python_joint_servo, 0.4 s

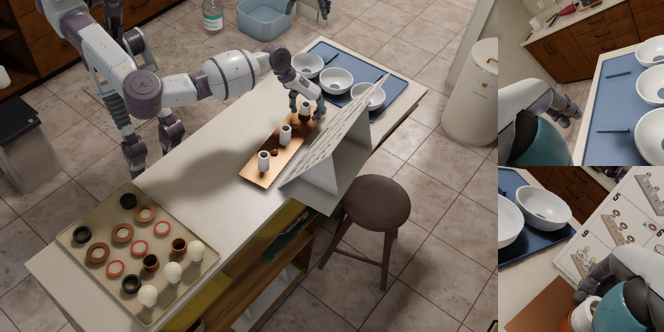R joints 96 -2 -89 81 45 -66 56, 687 354 52, -1 0 -100, 83 55 -1, 56, tips 21 20 154, 34 96 155, 9 96 154. L joints 116 119 -93 137 56 -76 67, 382 612 194, 0 0 -100, -70 -71 0, 119, tips 22 14 152, 34 -130 153, 9 -130 155. Torso joints 490. Camera 1557 -551 1267, -50 38 -78, 60 80 0
right.servo_j([1.677, -0.029, -1.549, 1.420, 0.786, -1.159, 0.976])
right.gripper.move(0.056)
right.move_thumb(0.021, 0.020, 0.154)
right.move_index(0.034, 0.096, 0.155)
right.move_middle(0.009, 0.096, 0.154)
left.servo_j([2.031, 2.085, -1.625, 2.394, 0.972, -1.324, 1.164])
left.gripper.move(0.119)
left.move_thumb(0.022, 0.014, 0.152)
left.move_index(0.034, -0.130, 0.153)
left.move_middle(0.009, -0.130, 0.155)
torso.move(0.490)

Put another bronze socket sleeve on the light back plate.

right.servo_j([1.748, -0.010, -1.499, 1.469, 0.854, -1.223, 0.960])
right.move_thumb(0.021, 0.019, 0.154)
right.move_index(0.034, 0.097, 0.155)
right.move_middle(0.008, 0.096, 0.154)
left.servo_j([2.033, 2.085, -1.621, 2.395, 0.974, -1.327, 1.164])
left.move_index(0.033, -0.130, 0.153)
torso.move(0.489)
